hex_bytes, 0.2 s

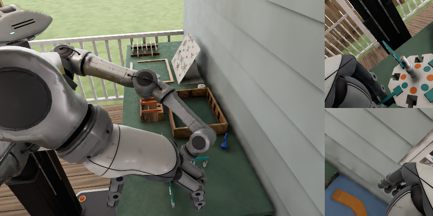R -27 305 196, 0 100 0, 100 0 10, 104, tips 9 -10 133, 25 112 135, 7 113 135, -11 113 131. L -4 762 566, -7 100 -2, 99 7 8, 1, tips 17 -41 134, 25 -59 135, 7 -58 135, -11 -47 60. Base. Camera 852, -2 59 80, 100 4 0

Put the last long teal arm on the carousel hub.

800800800800800800000800800800800800800800800800800800800800800800800800800FF78338768278147C581C8057D3818800800800800800800
